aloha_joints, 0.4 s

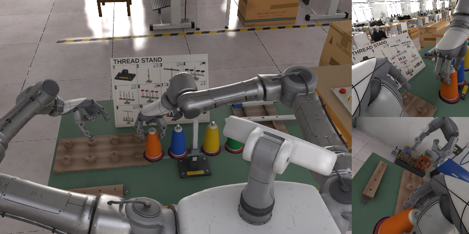R joints 96 28 -78 105 81 -50 28, 554 189 191, 1 0 -100, 27 96 0, 38, tips 14 22 134, 26 75 135, 7 77 135, -12 47 60. L joints 75 97 -70 105 144 -52 -18, 567 367 244, -17 -45 -87, -81 57 -14, 47, tips 12 -8 134, 16 -94 136, 7 -47 80, -11 -43 72. Torso joints 559. Base. Camera -358 210 1028, 76 -9 -64, -12 -99 -1
[1.315, 1.699, -1.214, 1.824, 2.512, -0.899, -0.305, 0.45, 0.012, -0.008, 0.134, 0.016, -0.094, 0.136, 0.007, -0.047, 0.080, -0.011, -0.043, 0.072, 1.682, 0.493, -1.364, 1.827, 1.415, -0.873, 0.483, 0.37, 0.014, 0.022, 0.134, 0.026, 0.075, 0.135, 0.007, 0.077, 0.135, -0.012, 0.047, 0.060, 0.559, 0.000, 0.000, 0.000]

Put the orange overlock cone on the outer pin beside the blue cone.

[1.315, 1.699, -1.214, 1.824, 2.513, -0.900, -0.306, 0.45, 0.012, -0.008, 0.134, 0.016, -0.094, 0.136, 0.007, -0.047, 0.080, -0.011, -0.043, 0.072, 1.719, 0.506, -1.325, 1.817, 1.477, -0.906, 0.460, 0.51, 0.013, 0.016, 0.134, 0.026, 0.085, 0.135, 0.008, 0.086, 0.135, -0.011, 0.044, 0.067, 0.559, 0.000, 0.000, 0.000]
